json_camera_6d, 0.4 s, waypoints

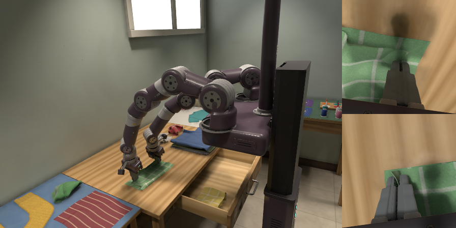R -76 271 1344, 15 71 69, 84 28 -46, 6. L -188 333 1186, 8 84 54, -84 -24 49, 2. Base. Camera 1485, -7 -94 -32
{"right": {"position": [-0.076, 0.271, 1.344], "rotation": [0.517, -0.652, 0.555, 0.843, 0.276, -0.461], "gripper": 0.006}, "left": {"position": [-0.188, 0.333, 1.186], "rotation": [-0.539, 0.492, -0.684, -0.839, -0.238, 0.489], "gripper": 0.002}, "base": [0.000, 0.000, 0.000]}

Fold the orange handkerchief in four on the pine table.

{"right": {"position": [-0.072, 0.263, 1.339], "rotation": [0.517, -0.652, 0.555, 0.843, 0.276, -0.461], "gripper": 0.001}, "left": {"position": [-0.185, 0.325, 1.179], "rotation": [-0.534, 0.518, -0.668, -0.839, -0.226, 0.495], "gripper": 0.000}, "base": [0.000, 0.000, 0.000]}
